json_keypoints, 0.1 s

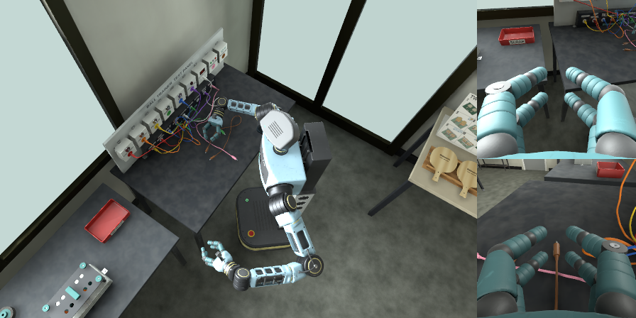R 364 -314 73, 43 85 -31, 89 -45 0, 22, tips 19 -19 131, 19 19 131, -19 19 131, -19 -19 131. L 403 357 254, 58 -70 -42, -77 -64 0, 21, tips 19 19 131, 19 -19 131, -19 -19 131, -19 19 131. Base. Camera 343 672 1731, -7 -45 -89, -99 11 3
{"right": {"points": [312.5, -416.1, 110.0, 345.2, -304.8, 72.9, 382.5, -323.6, 72.9], "thumb": [18.6, -18.9, 131.2], "index": [18.6, 19.1, 131.2], "middle": [-18.6, 19.1, 130.8], "ring": [-18.6, -19.5, 130.8]}, "left": {"points": [332.9, 440.4, 304.8, 387.0, 343.7, 254.3, 418.7, 370.2, 254.4], "thumb": [18.6, 18.7, 131.3], "index": [18.6, -18.9, 131.1], "middle": [-18.6, -19.1, 131.0], "ring": [-18.6, 18.8, 131.0]}, "base": [0.0, 0.0, 0.000]}

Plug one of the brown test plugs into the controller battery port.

{"right": {"points": [313.6, -414.2, 106.4, 347.0, -303.3, 69.3, 382.9, -321.3, 69.3], "thumb": [18.6, -17.4, 130.7], "index": [18.6, 16.6, 130.7], "middle": [-18.6, 17.6, 130.3], "ring": [-18.6, -17.4, 130.3]}, "left": {"points": [333.0, 440.4, 304.7, 386.9, 343.5, 254.2, 419.0, 370.3, 254.3], "thumb": [18.6, 18.9, 131.3], "index": [18.6, -19.2, 131.2], "middle": [-18.6, -19.4, 131.1], "ring": [-18.6, 19.2, 131.1]}}
